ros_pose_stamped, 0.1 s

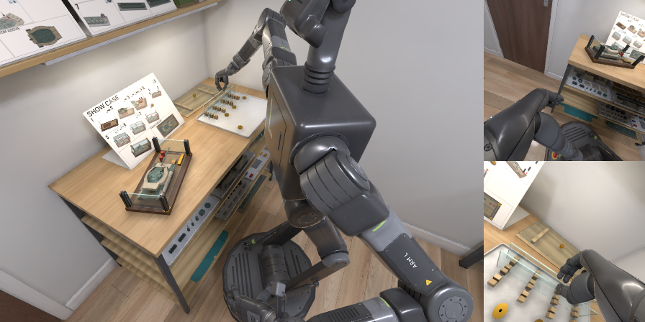R 183 -797 130, 7 -3 -100, 82 -57 7, 7, tips 15 36 124, 24 58 125, 6 58 125, -10 41 66, -22 39 59. L 153 257 55, -21 -72 -66, -97 9 21, 96, tips 15 12 123, 21 -106 124, 4 -106 125, -13 -107 122, -28 -104 102. Base. Camera 214 495 804, -8 -71 -70, -99 11 1
right_pose: {position: {x: 0.1834, y: -0.7968, z: 0.1302}, orientation: {x: 0.885, y: 0.464, z: 0.023, w: 0.029}}
right_gripper: {position: 0.0065}
right_thumb: {thumb_x: 0.0148, thumb_y: 0.0362, thumb_z: 0.1241}
right_index: {index_x: 0.0239, index_y: 0.0576, index_z: 0.1250}
right_middle: {middle_x: 0.0064, middle_y: 0.0578, middle_z: 0.1252}
right_ring: {ring_x: -0.0099, ring_y: 0.0407, ring_z: 0.0664}
right_little: {little_x: -0.0216, little_y: 0.0394, little_z: 0.0593}
left_pose: {position: {x: 0.1529, y: 0.2571, z: 0.0548}, orientation: {x: 0.644, y: -0.643, z: 0.199, w: 0.363}}
left_gripper: {position: 0.0960}
left_thumb: {thumb_x: 0.0151, thumb_y: 0.0120, thumb_z: 0.1231}
left_index: {index_x: 0.0211, index_y: -0.1057, index_z: 0.1242}
left_middle: {middle_x: 0.0040, middle_y: -0.1062, middle_z: 0.1253}
left_ring: {ring_x: -0.0125, ring_y: -0.1069, ring_z: 0.1215}
left_little: {little_x: -0.0281, little_y: -0.1044, little_z: 0.1022}
base: {forward: 0.0000, left: 0.0000, turn_left: 0.000}

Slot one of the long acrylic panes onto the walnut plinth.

right_pose: {position: {x: 0.1835, y: -0.8016, z: 0.1097}, orientation: {x: 0.887, y: 0.461, z: 0.020, w: 0.032}}
right_gripper: {position: 0.0066}
right_thumb: {thumb_x: 0.0147, thumb_y: 0.0359, thumb_z: 0.1242}
right_index: {index_x: 0.0239, index_y: 0.0577, index_z: 0.1250}
right_middle: {middle_x: 0.0063, middle_y: 0.0579, middle_z: 0.1247}
right_ring: {ring_x: -0.0099, ring_y: 0.0407, ring_z: 0.0666}
right_little: {little_x: -0.0214, little_y: 0.0394, little_z: 0.0594}
left_pose: {position: {x: 0.1527, y: 0.2573, z: 0.0548}, orientation: {x: 0.644, y: -0.643, z: 0.200, w: 0.363}}
base: {forward: 0.0001, left: 0.0000, turn_left: 0.000}
